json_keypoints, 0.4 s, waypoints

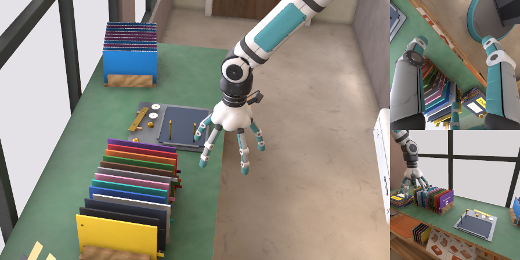R 516 -58 236, 0 0 -100, 0 100 0, 158, tips 0 -90 147, 85 -28 147, 53 73 147, -53 73 147, -85 -28 147. Base. Camera 459 967 1076, 11 -78 -61, -98 -19 6
{"arm": {"points": [515.8, -57.4, 355.9, 515.6, -146.8, 236.2, 515.6, 31.3, 235.7], "thumb": [0.0, -89.8, 146.7], "index": [85.5, -27.9, 146.7], "middle": [52.8, 72.7, 146.7], "ring": [-52.8, 72.7, 146.7], "little": [-85.5, -27.9, 146.7]}, "base": [0.0, 0.0, 0.000]}

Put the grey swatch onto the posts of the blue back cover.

{"arm": {"points": [515.3, -57.8, 355.9, 515.2, -146.9, 236.0, 515.2, 31.2, 235.8]}, "base": [-5.2, 48.3, -0.001]}
